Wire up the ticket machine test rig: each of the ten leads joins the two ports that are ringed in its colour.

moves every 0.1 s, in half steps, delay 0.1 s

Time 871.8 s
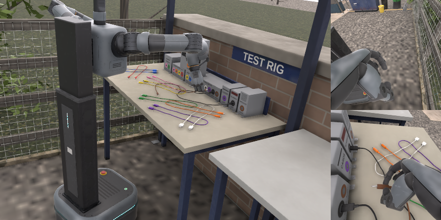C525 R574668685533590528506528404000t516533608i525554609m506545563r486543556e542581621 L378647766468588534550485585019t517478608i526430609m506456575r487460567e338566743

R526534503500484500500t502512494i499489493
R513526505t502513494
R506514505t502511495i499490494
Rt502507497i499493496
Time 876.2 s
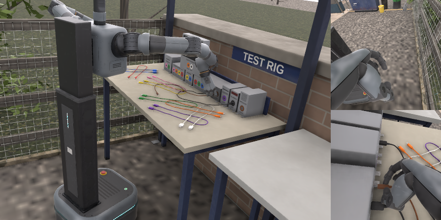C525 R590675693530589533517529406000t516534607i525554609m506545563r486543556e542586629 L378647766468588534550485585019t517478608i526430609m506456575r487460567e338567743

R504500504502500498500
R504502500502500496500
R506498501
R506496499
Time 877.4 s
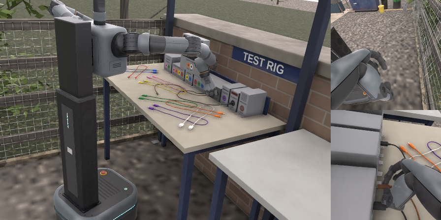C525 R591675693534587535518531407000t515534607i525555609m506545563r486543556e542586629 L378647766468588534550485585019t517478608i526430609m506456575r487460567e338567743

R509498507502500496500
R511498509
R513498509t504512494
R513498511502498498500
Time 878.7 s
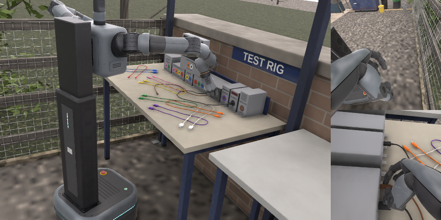C525 R593675695537585537519532407000t513535606i525555609m506545563r486543556e542587630 L378647766468588534550485585019t517478608i526430609m506456575r487460567e338567743

R496498502t506511496i499487492
Rt505507497i499492494m500499503r500499502
Rt504501500i500501498m500498507r500499505
Rt503496501i500507499m500501508r500500507
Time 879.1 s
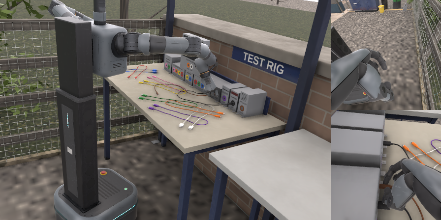C525 R593675695537585537520532407000t515535607i525556609m506544566r487542558e542586630 L378647766468588534550485585019t517478608i526430609m506456575r487460567e338567743

Rt503495501i501507499m500500509r500500507
Rt501495501i500506500r500499505
R500500498i500502500r500498503
Rt500499500r500499502
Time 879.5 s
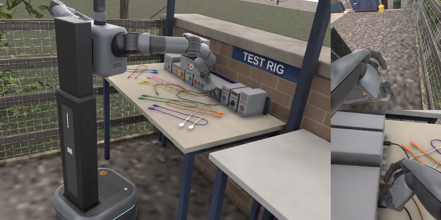C525 R593675695536585537520532407007t517530608i525563609m506544575r487541566e542586630 L378647766468588534550485585019t517478608i526430609m506456575r487460567e338567743

hold
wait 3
R498498498
R492484495
R487466489498504500500t500497500i500503500
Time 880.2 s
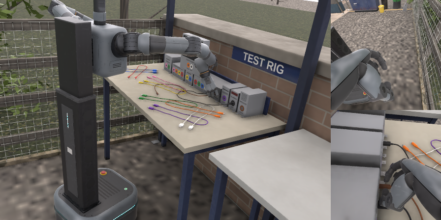C525 R592674695536585537520532407007t517530608i525563609m506544575r487540567e542585629 L378647766468588534550485585019t517478608i526430609m506456575r487460567e338567743

R481452472498516500500t500496500i500504500
R475446453498526502500
R475454433496536502500t500498500
R480466421494544501500
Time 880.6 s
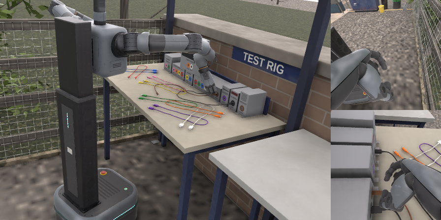C525 R589665689540586532510531405012t517527607i526566609m506544575r487540567e542581623 L378647767468588534550486585019t517478608i526430609m506456575r487460567e338567743

R485480414494548501500
R490492410494548501500
R494506409494548503500
R497514413496548504500
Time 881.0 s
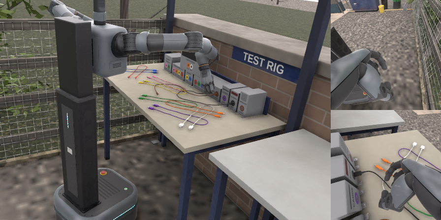C525 R585660670548587514477527407013t517526607i526567609m506544575r487540567e541578614 L378647766468588534550486585019t517478608i526430609m506456575r487460567e338567743

R505528422496548504500
R511542433496546504500
R517554456496538502500
R518560480498526502500
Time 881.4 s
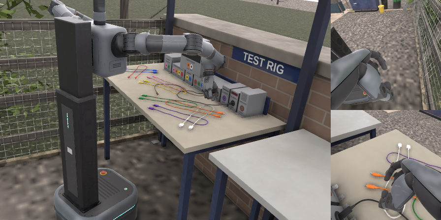C525 R586666651547588493444524420013t517526607i526567609m506544575r487540567e541580610 L378647766468588534550485585019t517478608i526430609m506456575r487460567e338567743

R517550496
R512534501500504500500
R506516503
hold
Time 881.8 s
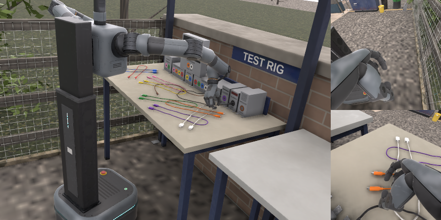C525 R590677649545588486434522428013t517526607i526567609m506544575r487540567e542588615 L378647766468588534550485585019t517478608i526430609m506456575r487460567e338567743

R500500500
hold
hold
R502500498
R507502495
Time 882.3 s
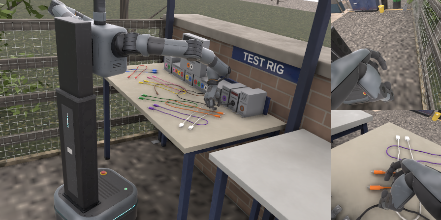C525 R590677649545588487435522428013t517526607i526567609m506544575r487540567e542588615 L378647766468588534550485585019t517478608i526430609m506456575r487460567e338567743

R509504493500498500500
R507506493
R507506493
R507506495500498500500
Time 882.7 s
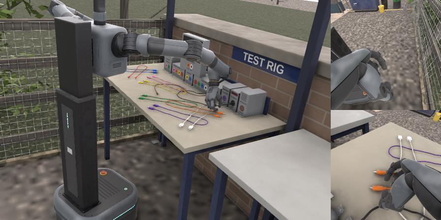C525 R592679647545588487435522427013t517526607i526567609m506544575r487540567e542588615 L378647766468588534550485585019t517478608i526430609m506456575r487460567e338567743

R505508494
R505508494
R504508496
R506508497
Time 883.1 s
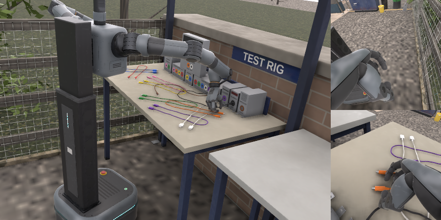C525 R593680646545588488436522426013t517526607i526567609m506544575r487540567e542589615 L378647766468588534550485585019t517478608i526430609m506456575r487460567e338567743

R504510498500498498500
R504510498
R502510498500500500500
R502510498t500501500
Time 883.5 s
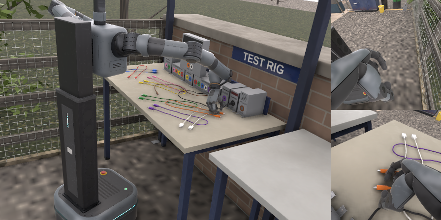C525 R594682646546588488437523426013t517526608i526567609m506544575r487540567e542591616 L378647766468588534550485585019t517478608i526430609m506456575r487460567e338567743

R502508500
R500508500
R500508500
R500508500
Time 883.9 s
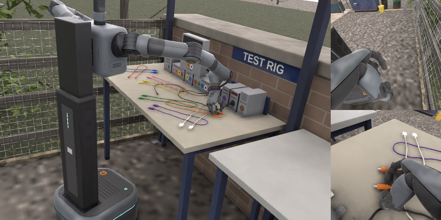C525 R594684646546588488437523426013t517526608i526567609m506544575r487540567e542592617 L378647766468588534550485585019t517478608i526430609m506456575r487460567e338567743

R500500500
hold
hold
hold
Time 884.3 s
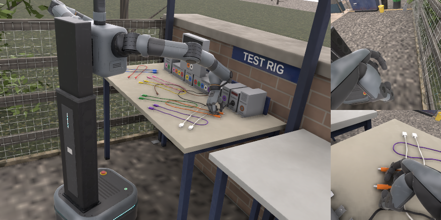C525 R594684646545588488437523426012t517526608i526567609m506544575r487540567e542592617 L378647766468588534550485585019t517478608i526430609m506456575r487460567e338567743

hold
hold
hold
hold
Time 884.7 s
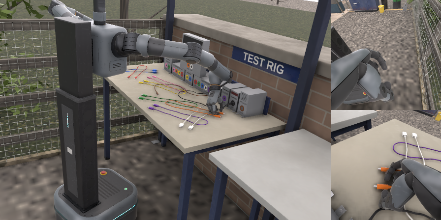C525 R594684646546588488437523426012t517526608i526567609m506544575r487540567e542592617 L378647766468588534550485585019t517478608i526430609m506456575r487460567e338567743

R500506500
R500510500498500500500
R500512500
R500500500500500500500
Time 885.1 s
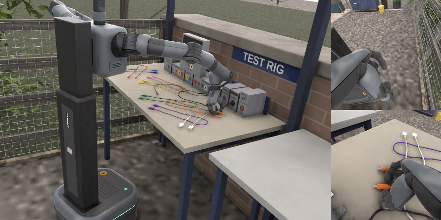C525 R594684646545588487437522426012t517526608i526567609m506544575r487540566e542592617 L378647766468588534550485585019t517478608i526430609m506456575r487460567e338567743

Rt500499500
R502502500
hold
hold
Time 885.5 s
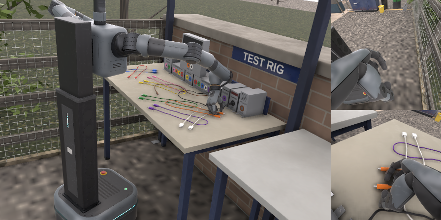C525 R594684646545588488437522426013t517526607i526567609m506544575r487540567e542592617 L378647766468588534550485585019t517478608i526430609m506456575r487460567e338567743

hold
R502504500
R502506500498502498500
R502510500
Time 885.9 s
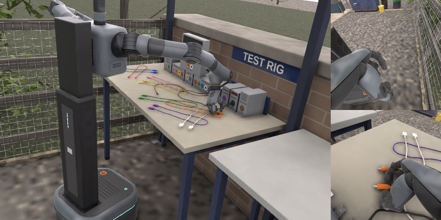C525 R594684646545588487436522426013t517526607i526567609m506544575r487540567e542592617 L378647766468588534550485585019t517478608i526430609m506456575r487460567e338567743

R502500500500500500500
R502500500
hold
hold
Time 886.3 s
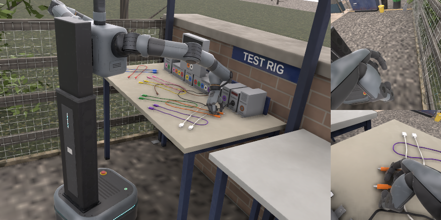C525 R594684646545588487436522426013t517526607i526567609m506544575r487540567e542592617 L378647766468588534550485585019t517478608i526430609m506456575r487460567e338567743

hold
Rt501500501
hold
R502502500500502498500t500505500i499496500
R502504500
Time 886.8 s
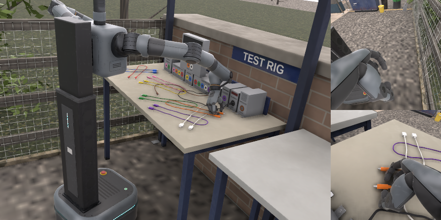C525 R594684646545588487436522426012t517527608i526566609m506544575r487540567e542592617 L378647766468588534550485585019t517478608i526430609m506456575r487460567e338567743

R502506500i500495500
R502508500i500495501
R502510500t500501500i500495500
R502510500t500501500i500495500
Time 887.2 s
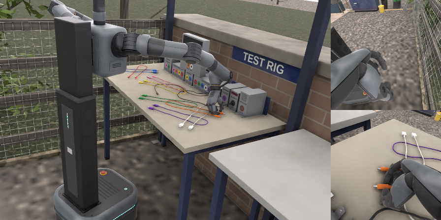C525 R594684646545588487436522427005t517531608i525560609m506544575r487540567e542592617 L378647766468588534550485585019t517478608i526430609m506456575r487460567e338567743

R502510500t500502500i500495500
Rt500504500i500495500
R502510500t500504500i500495500
Rt500502499i500498499
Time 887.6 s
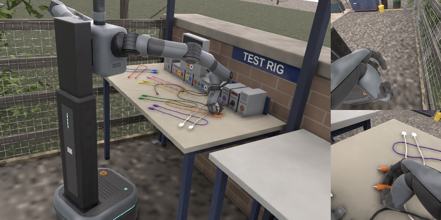C525 R594684646545588487436522427000t517532608i525555610m506544575r487540566e542592617 L378647766468588534550485585019t517478608i526430609m506456575r487460567e338567743

R502504500t501506497i500494496m500500498r500500499
R502494500t501509496i499491495m500500497r500500497
R502484500t501510495i499490494m500500497
R502476500m500500497r500500497
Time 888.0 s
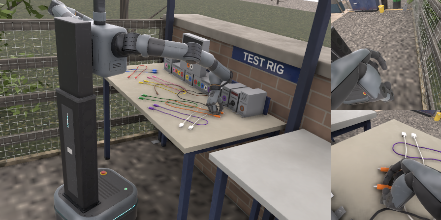C525 R594683646545588487436522427000t516533608i525554610m506544572r487540564e542591616 L378647766468588534550486585019t517478608i526430609m506456575r487460567e338567743

R500474500m500500497r500500497
R500474500t502510496m500500497r500500497
R500480500
R500486500m500500497r500500497
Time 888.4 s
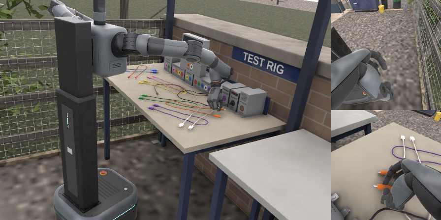C525 R594678646546588487436523427000t516533608i525554610m506544569r487540561e542588615 L378647766468588534550485585019t517478608i526430609m506456575r487460567e338567743

hold
hold
R498498500m500500497r500501498
R489492493t503512494i499488492
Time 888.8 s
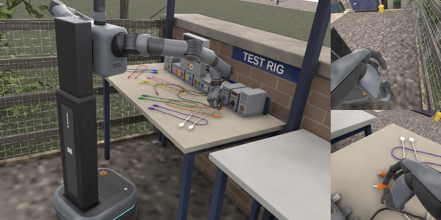C525 R594677646546588487436522427000t516533608i525554610m506544566r487540558e542588614 L378647766468588534550485585019t517478608i526430609m506456575r487460567e338567743

R475484485t503513494m500501498r500501499
R458474477m500501499r500502499
R443466472m500501499
R433462471
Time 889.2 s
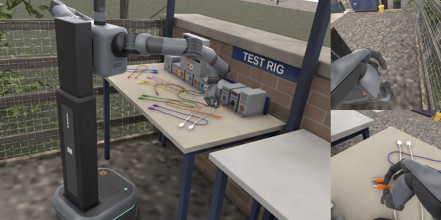C525 R586671641546588487436523427000t516533608i525554610m506545564r486543556e540582605 L378647766468588534550486585019t517478608i526430609m506456575r487460567e338567743

R427458472
R422456477498498502500
R421458487
R421458501500498504500
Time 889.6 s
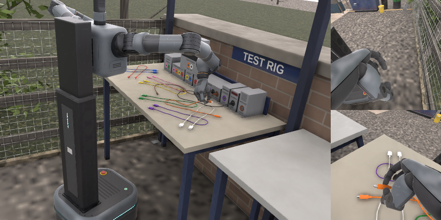C525 R569662637547588487437523426000t516533608i525554610m506545563r486543556e536575594 L378647766468588534550486585019t517478608i526430609m506456575r487460567e338567743

R422458514500498504500
R426464530498496504500
R437470545
R452480553500496502500
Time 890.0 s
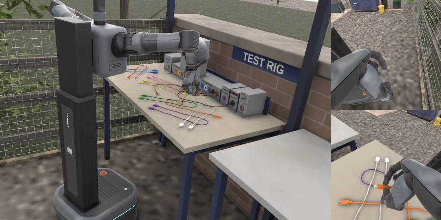C525 R553654643545588488439521424000t516533608i525554610m506545563r486543556e535573594 L378647766468588534550485585019t517478608i526430609m506456575r487460567e338567743

R468488551500496502500e516502540
R482494540
R491498529500498502500
R494500515
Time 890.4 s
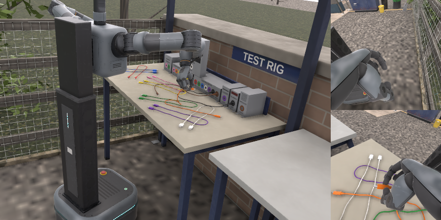C525 R548652652544589489440520422000t516533608i525554610m506545563r486543556e538574601 L378647766468588534550486585019t517478608i526430609m506456575r487460567e338567743

hold
hold
hold
B501500506
B503500516
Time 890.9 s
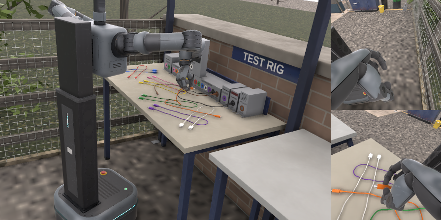C525 R548652653544589489440520422000t516533608i525554610m506545563r486543556e538574602 L378647766468588534550485585019t517478608i526430609m506456575r487460567e337567743

B504500529
R500500504 L498502502 B506500541
B508500551
B509501559
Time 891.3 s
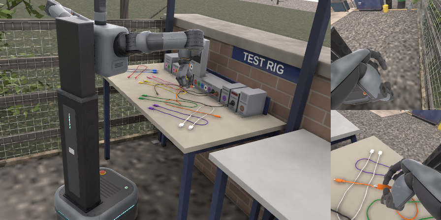C525 R547652667545589494448520417000t516533608i525554610m506545563r486543556e544574619 L368647764464588531542485590019t517478608i526430609m506456575r487460567e328567736

R500498502 L498500500 B510501565
B511501570
B512501574
B512501577
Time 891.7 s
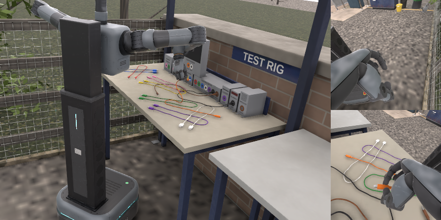C525 R542652697545589503466520408000t516533608i525554610m506545563r486543556e549574650 L347647756459588523523485596019t517478608i526430609m506456575r487460567e313566719

R498500502 B512501577
B511501576
B511501573
B511501568
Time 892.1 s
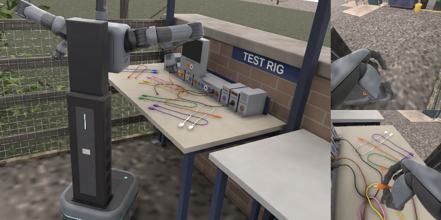C525 R528652730544589513488520403000t516533608i525554610m506545563r486543556e546574686 L325647741455588513500486599019t517478608i526430609m506456575r487460567e301566698

B510501560
R502500498 B508501552
B507501543
B505501534
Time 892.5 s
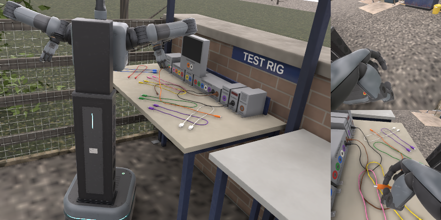C525 R513652753541589521506520402000t516533608i525554610m506545563r486543556e539574710 L311647727453588505482486597019t517478608i526430609m506456575r487460567e295566681

L502498500 B503500523
R502500498 B502500511
L502500502
L502500502
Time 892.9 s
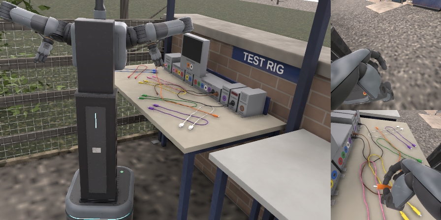C525 R507652759539589523512520403000t516533608i525554610m506545563r486543556e537574716 L307647722453588502476485596019t517478608i526430609m506456575r487460567e294567677

hold
hold
hold
hold
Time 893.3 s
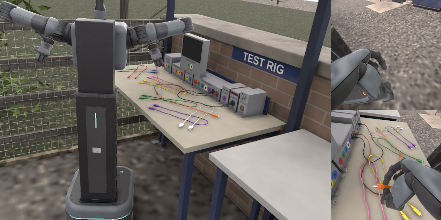C525 R508652759539589523512520403000t516533608i525554610m506545563r486543556e537574716 L307647722453588502477485596019t517478608i526430609m506456575r487460567e294567677

hold
R489500509
R478502520500498500500
R468506539498496500500
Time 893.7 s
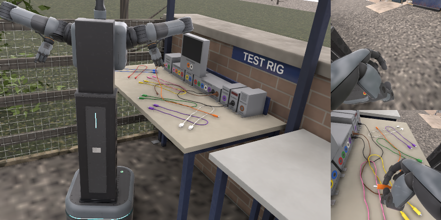C525 R506652760539589523512520403000t516533608i525554610m506545563r486543556e535575719 L307647722453588502477485596019t517478608i526430609m506456575r487460567e294567677

R462512554498496502500
R471520567500494502500
R488530575500494502500
R508538575500496500500
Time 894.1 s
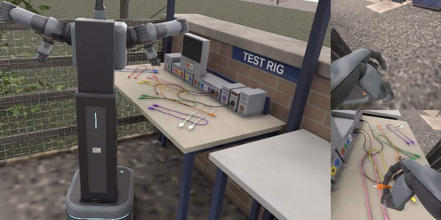C525 R499656773538590523515519403000t516533608i525554610m506545563r486543556e528580730 L307647722453588502477485596019t517478608i526430609m506456575r487460567e294567677

R527540569500496500500
R544542561500496502500
R556542554
R563540549502498500500
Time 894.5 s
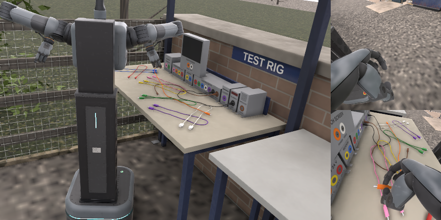C525 R506665788536590523517518403000t516533608i525554610m506545563r486543556e523586736 L307647722453588502477485596019t517478608i526430609m506456575r487460567e294567677

R564538543
R557534532
R550526526
R538518518
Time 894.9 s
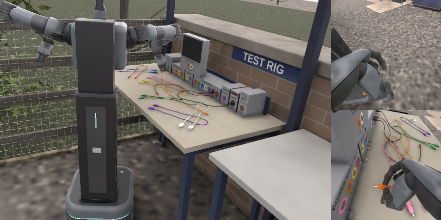C525 R519673797536590524518518403000t516533608i525554610m506545563r486543556e520590738 L307647722453588502477485596019t517478608i526430609m506456575r487460567e294567677

R525514511
R511506505
hold
R500498500
